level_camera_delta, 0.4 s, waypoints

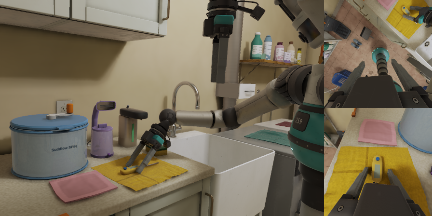R -86 336 863, -51 74 -43, -64 0 77, 58. L 134 3 606, 0 100 0, 5 0 100, 80. Camera 352, 1 13 99, 100 -4 0

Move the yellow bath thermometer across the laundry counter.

R500498500500500500490 L500500500
